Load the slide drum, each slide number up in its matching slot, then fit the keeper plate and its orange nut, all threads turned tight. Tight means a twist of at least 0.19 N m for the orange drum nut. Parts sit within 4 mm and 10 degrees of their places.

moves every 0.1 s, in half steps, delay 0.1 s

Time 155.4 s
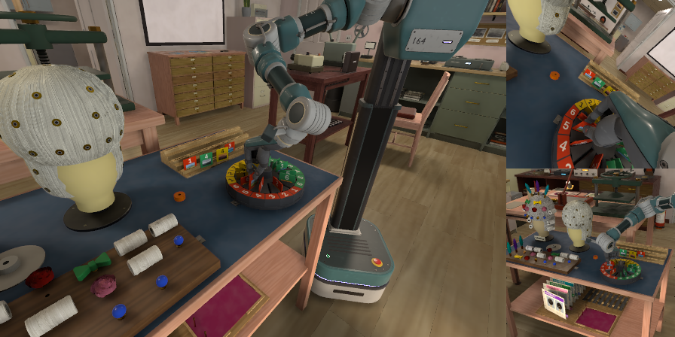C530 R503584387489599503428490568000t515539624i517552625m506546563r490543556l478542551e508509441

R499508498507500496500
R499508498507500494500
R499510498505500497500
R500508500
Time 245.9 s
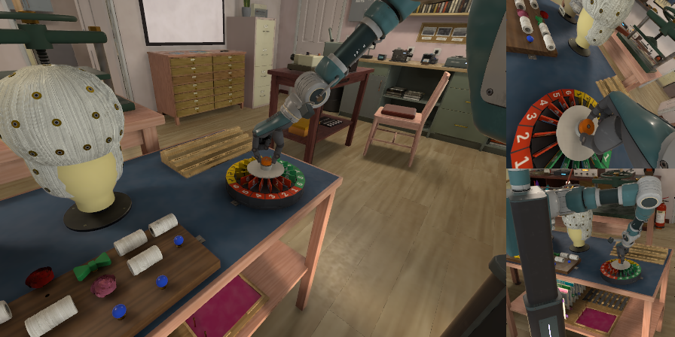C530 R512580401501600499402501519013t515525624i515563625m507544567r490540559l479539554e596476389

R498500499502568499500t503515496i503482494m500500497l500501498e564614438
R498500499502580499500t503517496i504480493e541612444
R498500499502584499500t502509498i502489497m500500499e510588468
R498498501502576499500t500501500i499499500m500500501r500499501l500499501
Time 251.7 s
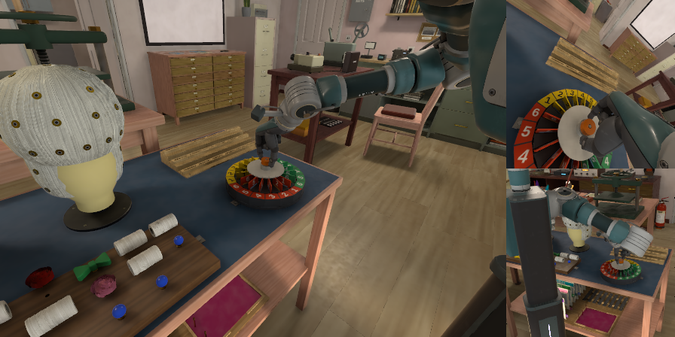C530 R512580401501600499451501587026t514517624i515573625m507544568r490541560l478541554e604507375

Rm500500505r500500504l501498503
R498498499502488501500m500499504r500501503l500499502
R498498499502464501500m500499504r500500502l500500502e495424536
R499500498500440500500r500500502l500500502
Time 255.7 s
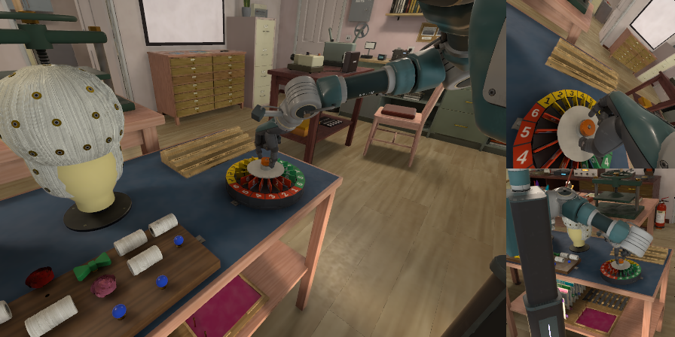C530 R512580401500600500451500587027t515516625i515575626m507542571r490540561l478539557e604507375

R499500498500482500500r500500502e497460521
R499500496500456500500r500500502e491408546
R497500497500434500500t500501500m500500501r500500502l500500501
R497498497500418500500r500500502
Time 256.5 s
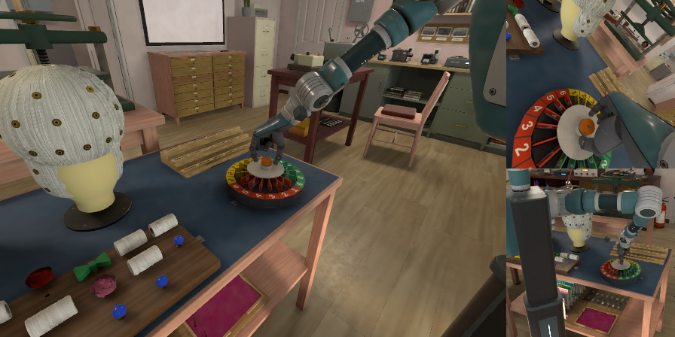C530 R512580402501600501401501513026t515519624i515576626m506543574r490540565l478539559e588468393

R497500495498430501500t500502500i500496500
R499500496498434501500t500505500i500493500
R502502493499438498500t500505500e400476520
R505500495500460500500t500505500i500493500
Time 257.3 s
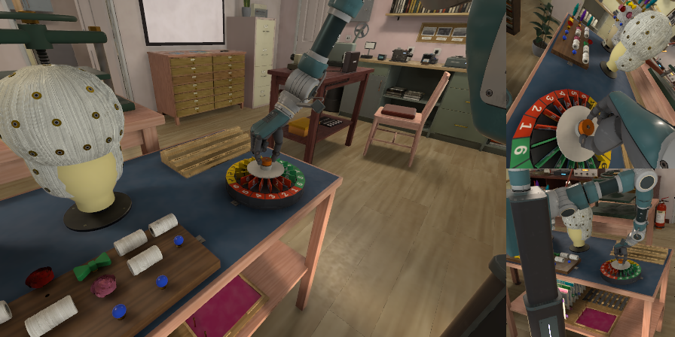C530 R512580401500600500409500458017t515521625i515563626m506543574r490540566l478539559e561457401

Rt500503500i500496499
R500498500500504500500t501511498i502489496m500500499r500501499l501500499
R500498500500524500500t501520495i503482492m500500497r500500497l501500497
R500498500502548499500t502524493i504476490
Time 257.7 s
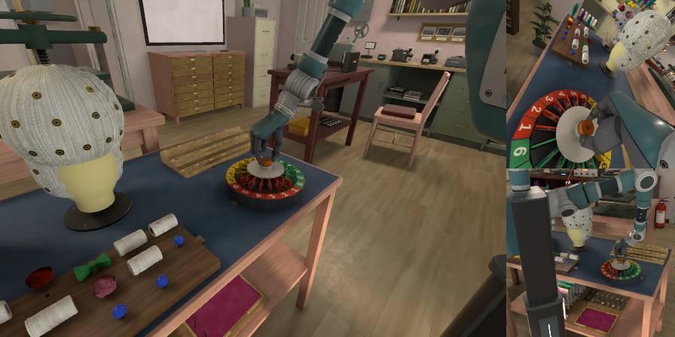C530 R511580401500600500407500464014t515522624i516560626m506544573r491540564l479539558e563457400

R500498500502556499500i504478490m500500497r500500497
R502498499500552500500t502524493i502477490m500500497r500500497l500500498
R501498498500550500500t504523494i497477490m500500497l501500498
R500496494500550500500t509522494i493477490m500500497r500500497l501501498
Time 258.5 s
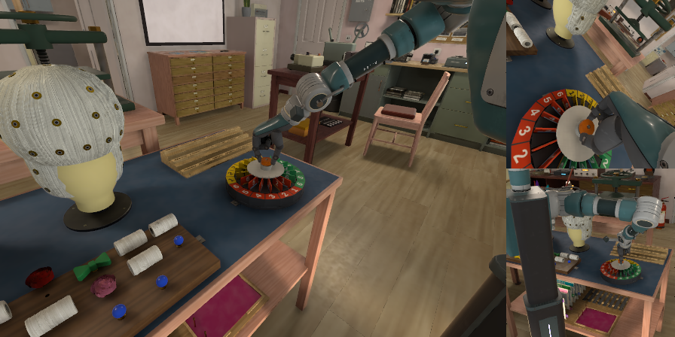C530 R512580402500600500411500545013t516524624i518561626m506544566r490540558l479540553e603487382

R498500494500584500500t503515496i500484494m500500499l500500499e517592462
R496500493500578500500t503502500i493494498m500500501r500500501l500500501
R496498499501560498500t501498500i499499499m500500502r500499501e487572483
R498498499500532500500t500497500i500500499
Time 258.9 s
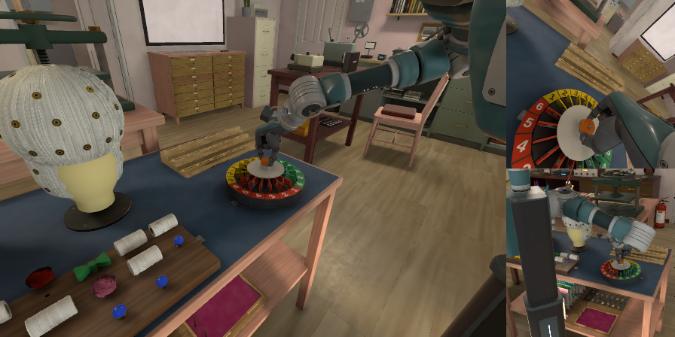C530 R512580402500600500447500585015t515524624i515563626m506544565r490540558l478540553e605506375

R497500497500510500500t501497500i499500499
Rt501497500i500501500
R498498501t500494500i500507500m500500502r500500502l500500501
Rt500493500i500513499m500501503l500500502
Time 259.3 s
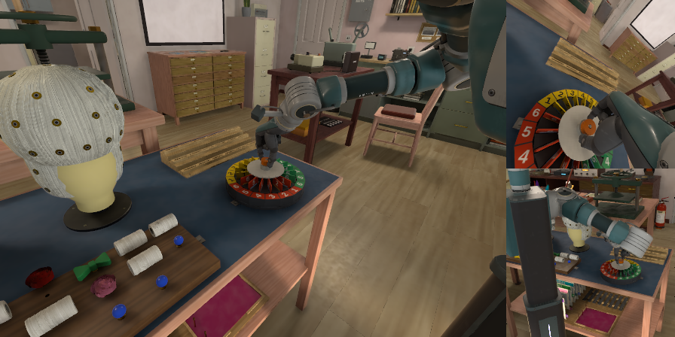C530 R512580401500600499451501587020t516520624i515566626m506544567r490540559l478540553e604508374

Rt499496500i500511499m500501504r500501505
Rt499500500i500505499m500501504r500500504
R499500498502492499500t499503500m500499505r500500504l500500502e499478513
R499500498502468499500i500499500e494426539
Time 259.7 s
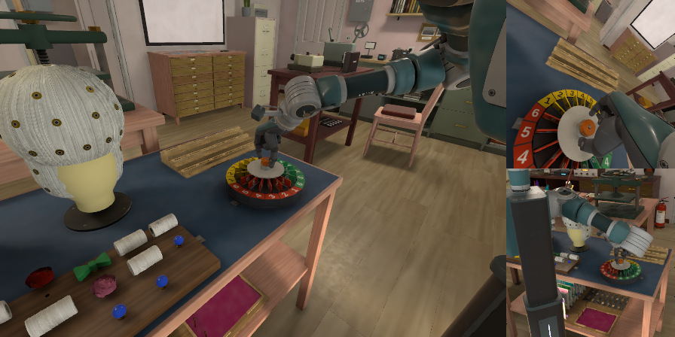C530 R512580401500600500449500586028t515517624i515576625m506544572r490540564l478540556e604506375

R499500496500442500500r500500502
R499500496498422501500m500500501l501500502
R499498496500412500500i500499500
R499498496500410500500e432388557
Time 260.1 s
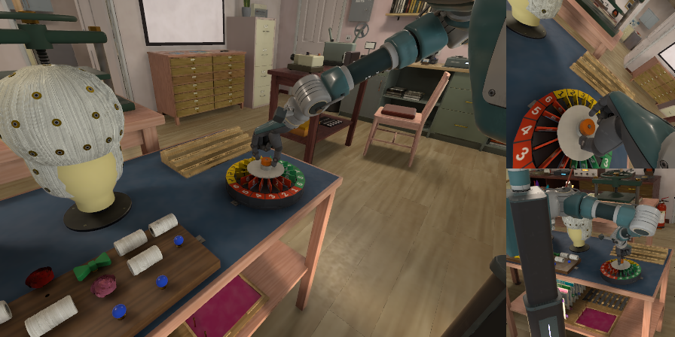C530 R512580401501600500413500549026t515519624i515576625m506543574r490540566l478540558e599482386

R497498497500414500500l500499501
R496496499501420502500
R497500495498422501500t500501500l500499501
R498500494498428501500t500505500i500496500e369444537
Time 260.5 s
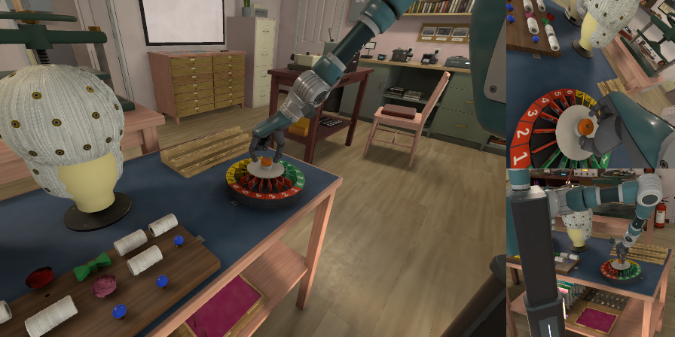C530 R512580402500600501401500489026t515519624i515575625m506544574r490540566l478539559e577462397

R500500494498434501500e380464525
R502500493500456500500i500496500
Rt500499500i500496500
R501500498500498500500i500496500
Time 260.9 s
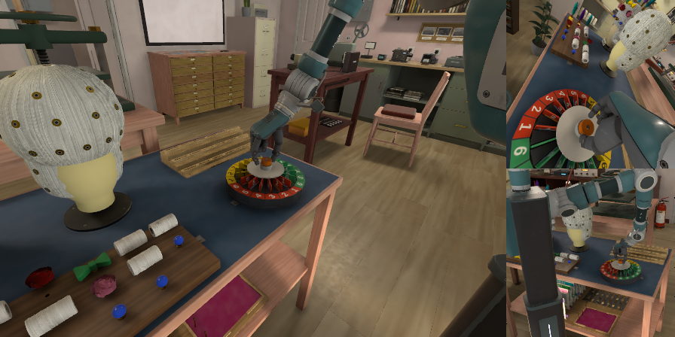C530 R512580401500600501409500458021t515521625i515571625m506544574r490540566l478539559e561457400

Ri500496500
Ri500496500
Ri500496500
Ri500496500
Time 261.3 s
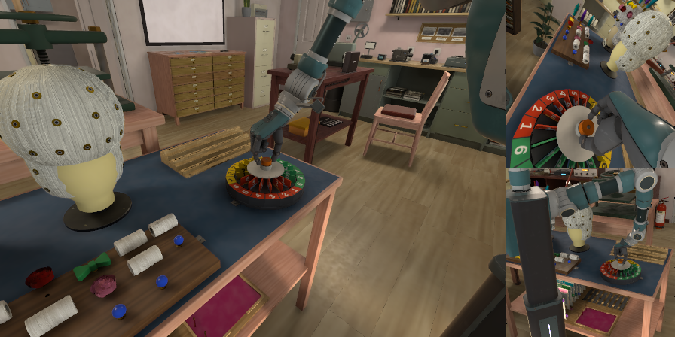C530 R512580401500600500409500458020t515520624i515566625m506544574r490540566l478539559e561457401

Ri500496500
Ri500496500
Ri500496500
R500498500500518500500t500502500i500499500
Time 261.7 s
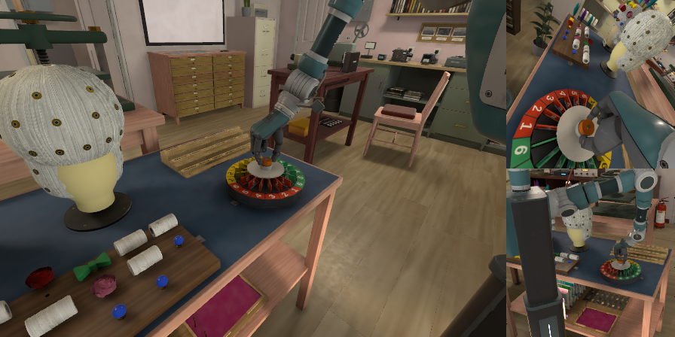C530 R512580401500600500409500458018t515520624i515563626m506544574r490540566l478539559e561457401

R500498500500544500500t501509499i501493498m500500499r500501499l501500499
R500498500500558500500t501516497i502487495m500500497r500500497l501500497
R502498499500556500500t501514497i502488496
R502498499502552499500t501515497i502487496m500500497r500500497
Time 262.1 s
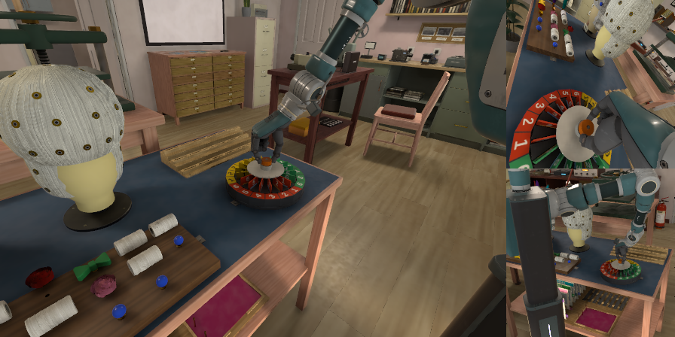C530 R512580401500600500400500493015t515523624i516562625m506544572r490540563l479539557e575461398

R501498498502552499500i502486496m500500497r500500497l501500498
R501498496500558500500i502485495m500500497l501501498e615604443
R499500496500562500500t501514497i502484495m500500497r500500497l500501498e586606442
R498500499500570500500t503516496i503480493m500500497r500500497l500500498e567610439
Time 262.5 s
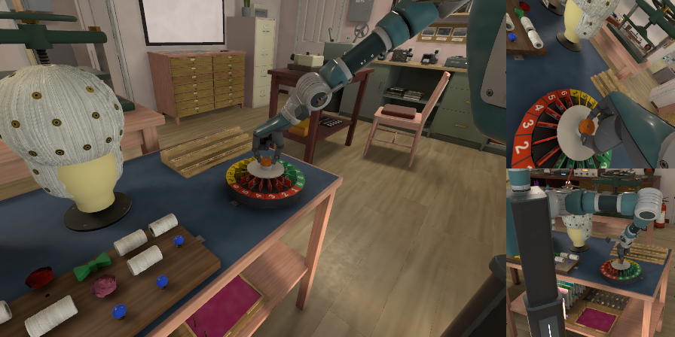C530 R512580401500600499406501535014t513525624i516563626m506544568r490540561l479540555e599481386

R498500499500580500500t504518495i503478491m500500497l500500498e543612443
R499500498502584499500t502510498i501487496m500500499r500500499l500500499e510588468
R498500499502576499500t500501500i500499500m500500502r500500501l500500501
R498498501502556499500t500498500i501500500m500500502e491576475
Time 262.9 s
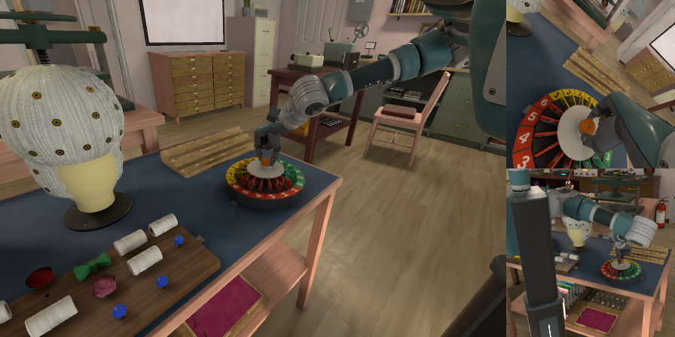C530 R512580401500600499440500580014t513525624i515564626m506544567r490540559l479540553e605501377

R498498499500528500500t500498500i500501500
Rt501498500i500501500r500500501
Rt501497500i500501500
R499500502501500498500t501492500i500510499m500500502r500500502l501500502
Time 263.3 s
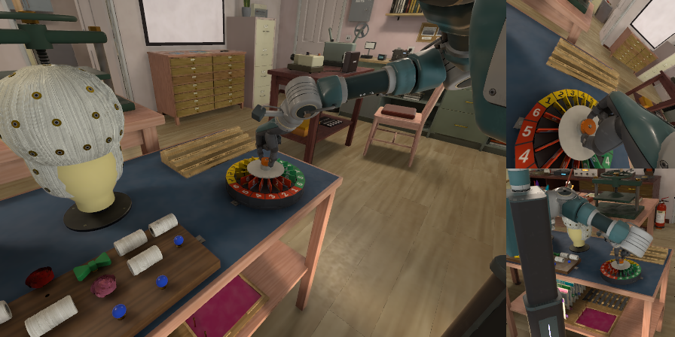C530 R512580401500600499451501587018t513522624i515566626m507544568r490540560l479540554e604507374

Rt501495500i500511499m500499503l500500503
Rt501498500i500508499m500499504r500500502
R499498498t501501500i500502500m500500504r500500502
R499498498501488502500r500500502l500500502e501476510
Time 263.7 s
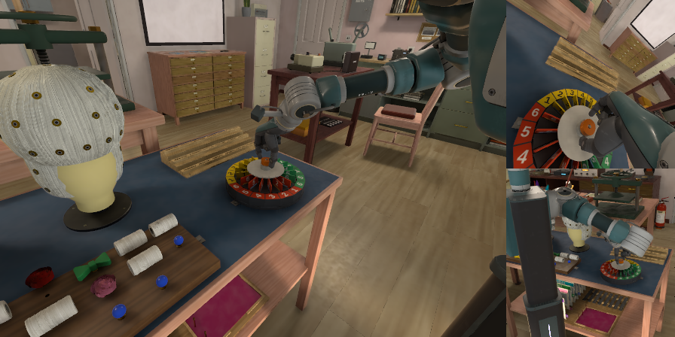C530 R512580401501600499451501587026t514518624i515576625m506543572r490540563l478540557e604507375

R498498499501464502500r500500502e497424536
R497500497500440500500m500500501r500500502
R499500496500422500500
R499498496500412500500r500501501l501499501
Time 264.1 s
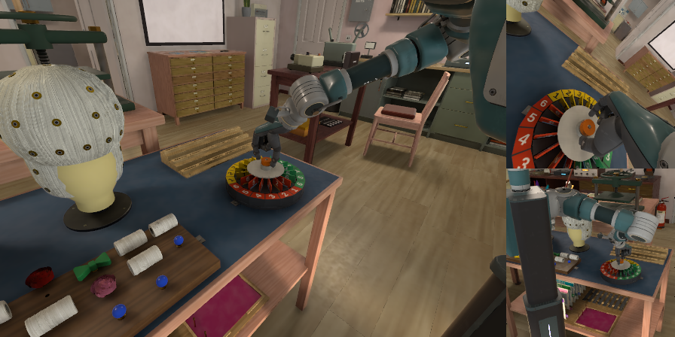C530 R512580401500600500421500561026t515518624i515575625m506543574r490540565l478540559e602488383

R499498496500410500500r500501501e427384561
R497498497500416500500
R498496499501424502500e382406556
R497500497500430500500
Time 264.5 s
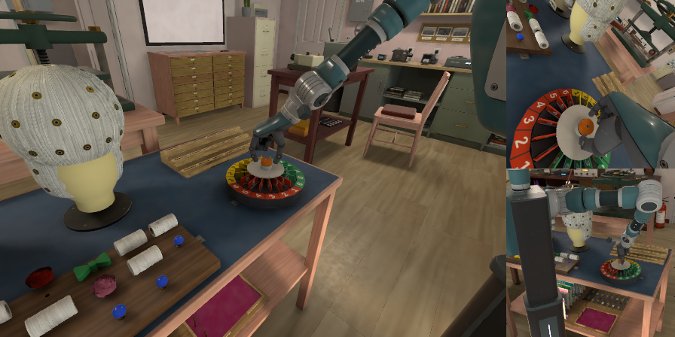C530 R512580402501600500400501503026t515518624i515575625m506543574r491540566l479539560e583465395

R497500497501434502500t501505500i500495500
R500500494498434501500e386466524
R502500493498452499500i500495500
R502502493498478499500t500499500i500495500
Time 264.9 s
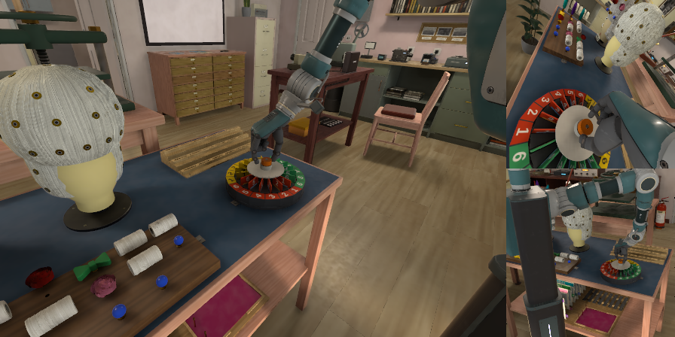C530 R512580401500600500408500460021t515521624i515571625m507543574r491540566l479539560e561457401

Ri500495500
Ri500495500
Ri500495500
R500500500i500495500
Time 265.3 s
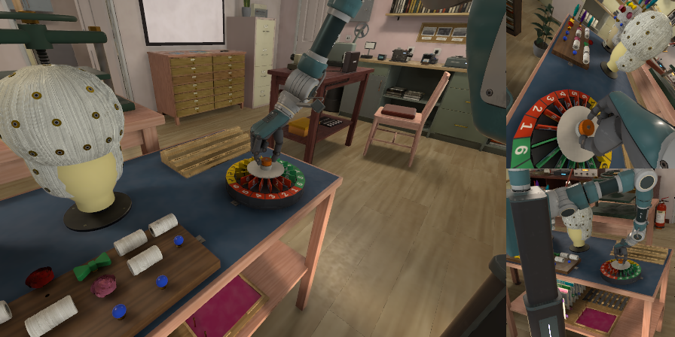C530 R512580401500600500409500458019t515520624i516565626m507543574r491540566l479539560e560457401

Ri500495500
R500498500502506499500t500502500i500498499
R500498500502530499500t500511498i501490496m500500499r499500499l500501499
R500498500502552501500t501520496i503482494m500500497r500500497l500500497
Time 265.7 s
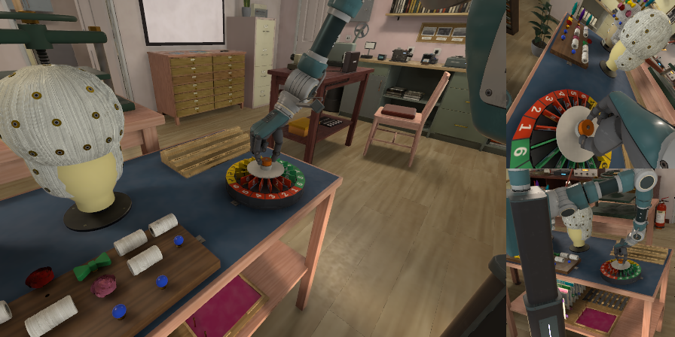C530 R511580401501600500406501466017t515521624i515562625m507543574r490540566l479539559e563457400

R502498499501556502500t502524494i504479492
R502498499500550500500m500500497r500500497l501500497
R502498499500548500500t504523494i503478491m500500497r500500497l501501497
R501498498500550500500m500500497
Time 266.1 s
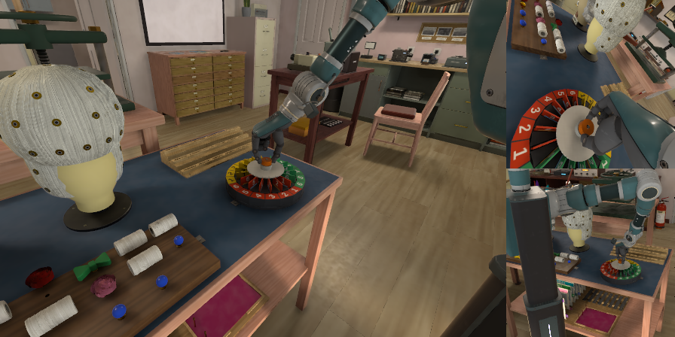C530 R512580402500600500400500505014t513523624i518561625m507544570r490540562l479539556e583465395

R501500496500554500500m500500497r500500497l500500498
R499500496500560500500t505523494m500500497r500500497l500500498e582606441
R499500498500568500500e554600445
R499500498501580498500t508521494m500500497r500501498l500501498e536604447
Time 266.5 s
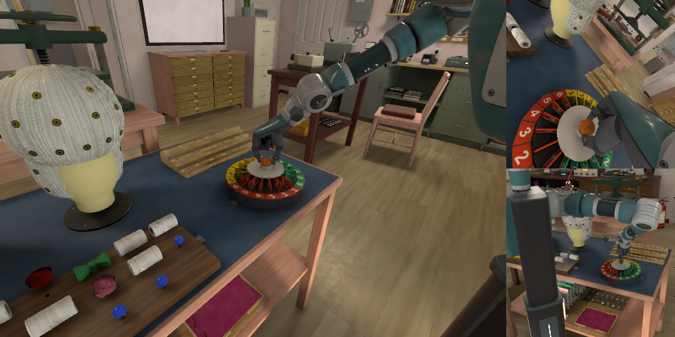C530 R512580401500600499412500547014t512524624i516562625m507544567r491540559l479540553e603488382

R499500498501584498500t504512497i502487496m500500499r500500499l500500499e512590466
R500500500502576499500t500501500i500498500m500500501r500500501l500500501
R498498501502556499500t500498500i500501500e489566482
R498498499500528500500t500498500
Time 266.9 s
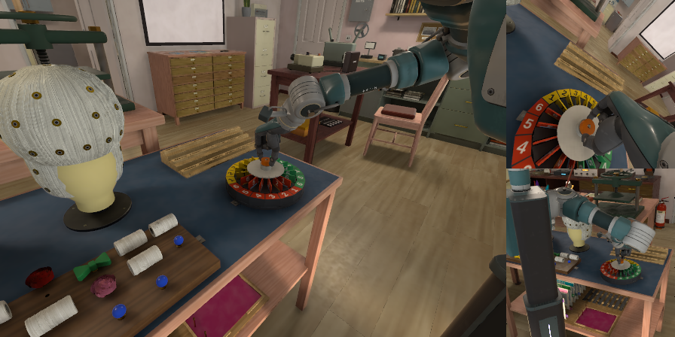C530 R512580401500600499448500585015t511524624i515564626m507544566r491540559l479540553e605506375

Rt500498500i500501499
Rt500497500i500501500
Rt501493500i500510499m500500502r500500502l500500502
Rt502495500i500511500m500499503
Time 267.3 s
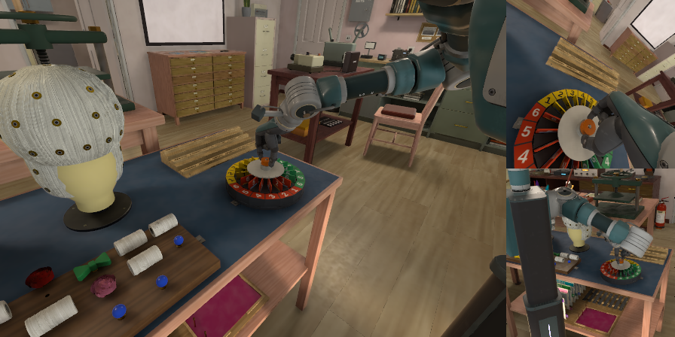C530 R512580401500600499451501587020t512520624i515567625m507544567r491540560l479540554e604508374

Rt503498501i500508500m500498504
Ri500502500m499500505r500500502l500500502
R499500498502494499500e500486508
R499500498502470499500m500501503r499500502e497430536
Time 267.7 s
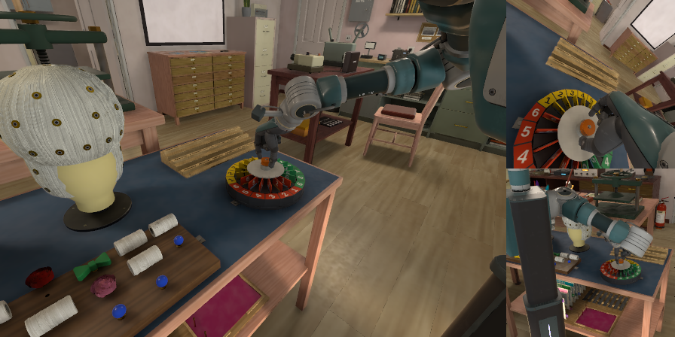C530 R512580401500600500449500586026t515518625i515575625m506543573r491540562l478540556e604507375

R498500499500444500500r499500502l500500502
R497500497500424500500
R499498496500414500500r500500502
R499498496500410500500r500500502
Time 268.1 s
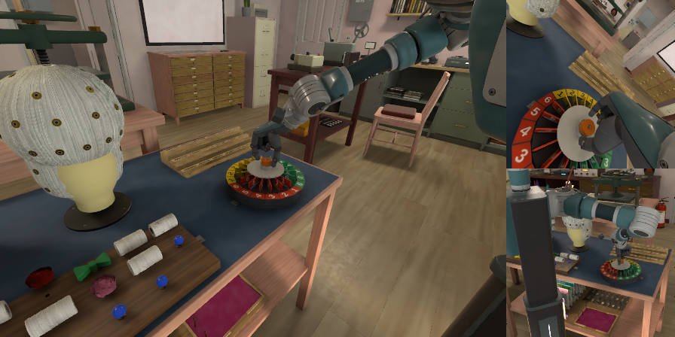C530 R512580401501600500413500550026t515518625i515575625m507543574r490540564l478540558e600483386

R497498497500414500500l501499501e410394559
R497498497498422501500
R498496499501430502500e374422548
R498500494500432500500t500507499i499496500
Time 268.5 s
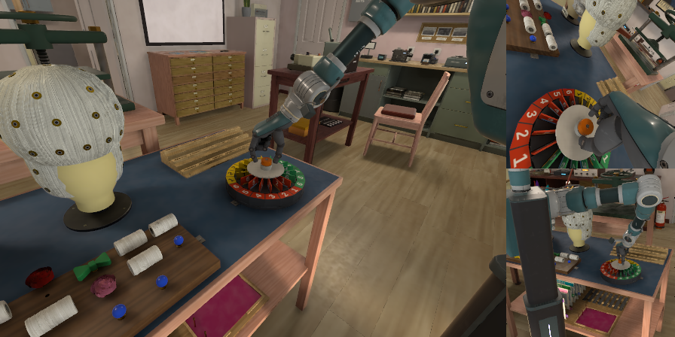C530 R512580402501600501400501493026t515518625i515575625m507543574r490540566l479539559e577462397

R498500494498434501500
R502502493498448499500i500496500e411482517
R503500495498474501500t500499500i500496500
Ri500496500
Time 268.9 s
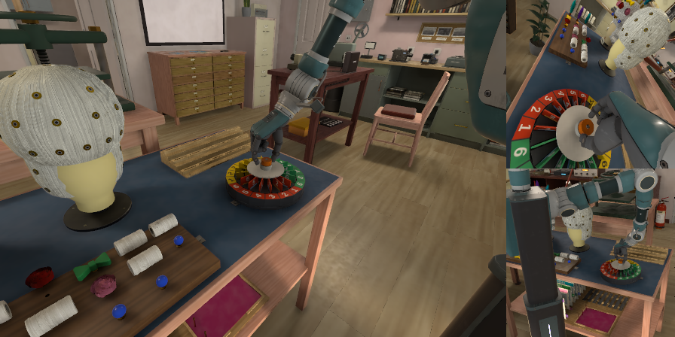C530 R512580401500600500409500458019t515522624i515571625m507543574r490540566l479539559e560457401

R501500498500500500500i500496500
R502500499i500496500
Ri500496500
Ri500496500
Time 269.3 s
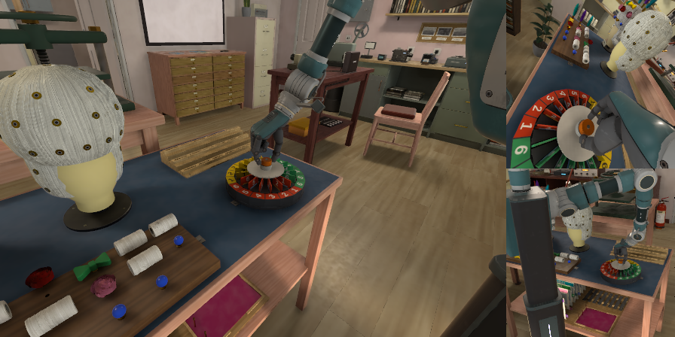C530 R512580401500600500409500458019t515521624i515566625m507543574r490540566l479539559e560457401

Ri500496500
Ri500496500
Ri501495500
Rt500506499i500496499
Rt501514497i502489496m500500498r500500498l500500498
Rt502521495i503482493m500500497r500500497
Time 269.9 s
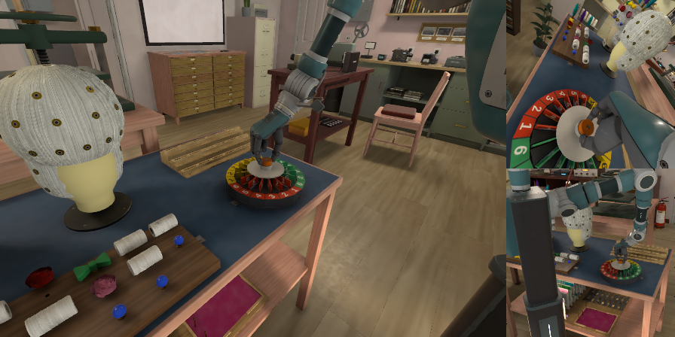C530 R512580401500600500409500458014t515523624i515562625m507543574r490540566l479539559e560457401

Rt501512497i502488496m500500498r500500498
R499498498t500501500i500498500m500500501r500500501l500500501
Rt500497500i500501500r500500502
Rt500496500i500502500m500500502
R501498498t500496500i500503500
Rt500496500
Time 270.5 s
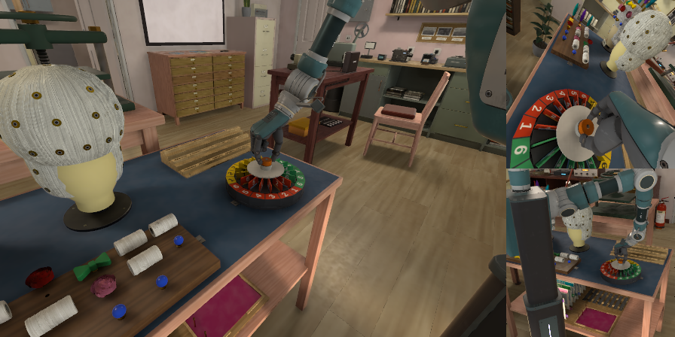C530 R512580401500600500409500458018t515521624i515564625m507543574r490540565l478539559e560457401

Rt500493500i500510500
Ri500511500
Rt500498500l500500501
Rt500502500
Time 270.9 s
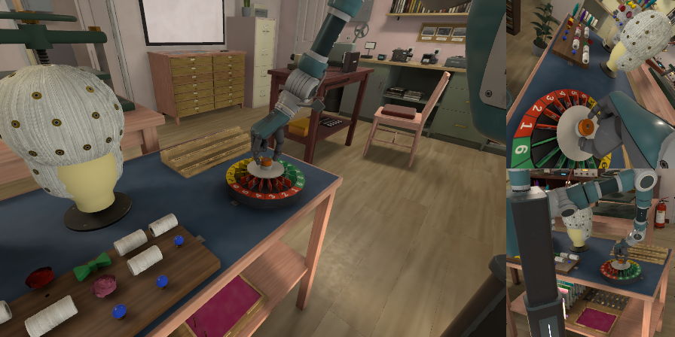C530 R512580401500600500409500458029t515514624i515574626m507543574r490540565l478539559e560456401

R499498498
Rl501500500
R499498498e499504498
Re502506493
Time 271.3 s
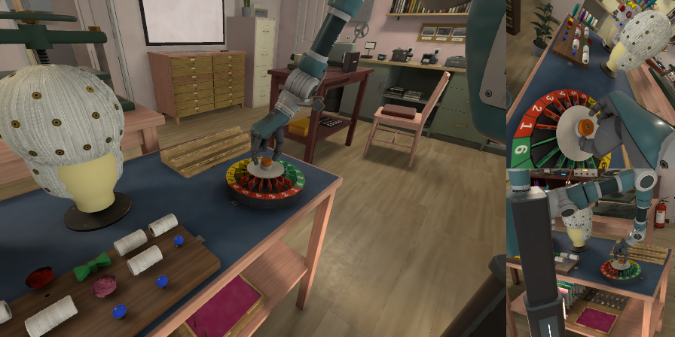C530 R512580401500600500409500458028t515517624i515576626m507543574r490540566l479539560e560456400

Re502506491
Re502506491
Re502506491
Re501508489
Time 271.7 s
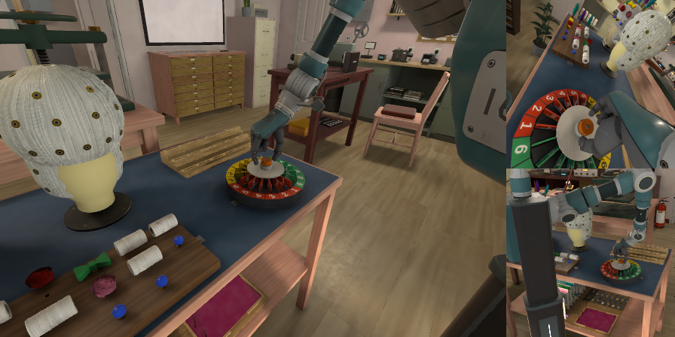C530 R512580401500600500409500458028t515517624i515576626m507543574r490540566l479539559e562457398

Re501508487
Re500508485
Re500508485
Re500508485
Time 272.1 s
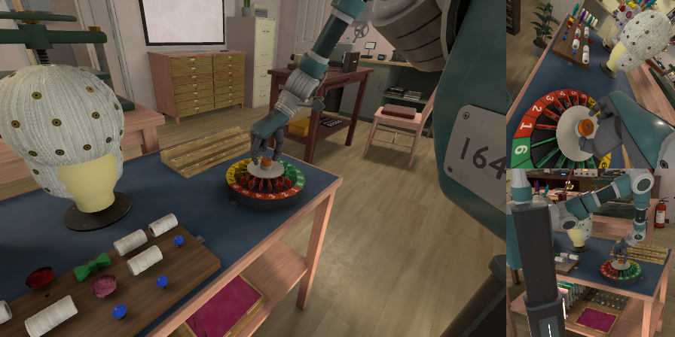C530 R512580401500600500409500458028t515517624i515576626m507543574r490540566l479539559e562458395

Re500510485
Re500510484
Re498510484
Re497510488
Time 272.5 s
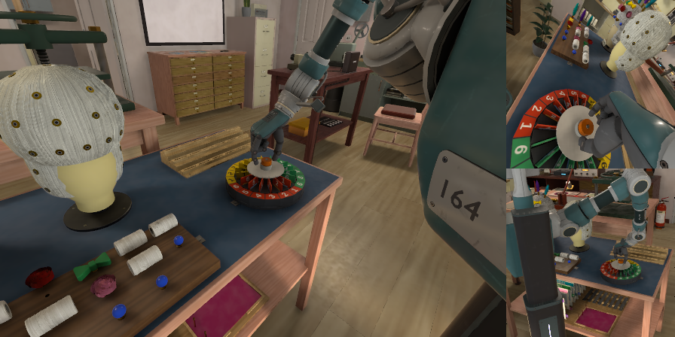C530 R512580401500600500409500458028t515517624i515576626m507543574r490540566l479539559e563460391

R499500498e498508492
Re497508497
R499502498
hold
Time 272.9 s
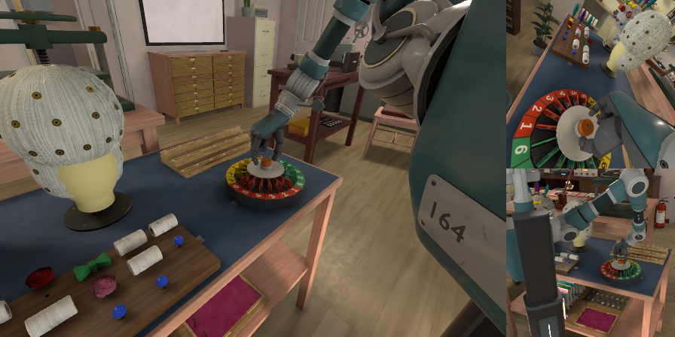C530 R512580401500600500409500458028t515517624i515576626m507543574r490540566l479539559e563460389

hold
Rt500504501i500495500
Re492502502
Rt500505500i500495500
Rt500505500i500495500
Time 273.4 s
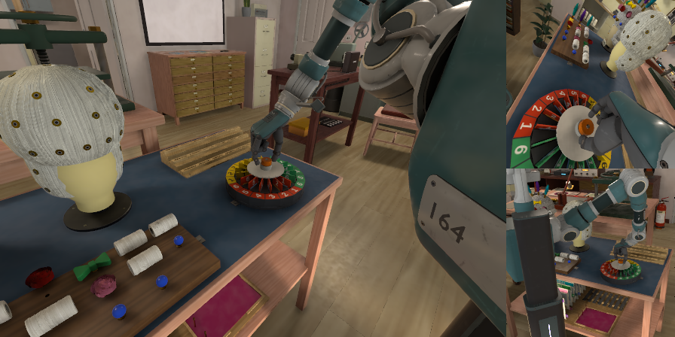C530 R512580401500600500409500458022t515521625i515571626m507543574r490540566l479539559e562460389

Rt500505500i500495500
Rt500504500i500495500
Rt500499500i500495500
Ri500495500
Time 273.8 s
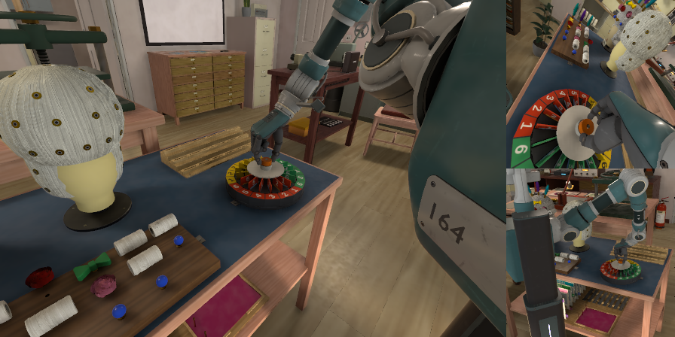C530 R512580401500600500409500458016t515523625i516566626m507543574r490540566l479539559e562460389

Ri500495500
R499500498500506500500i500494500
R499500498500534500500t500507498i500494498e517500495
R500500500500562500500t501517496i502487495m500500497r500501498l500500498
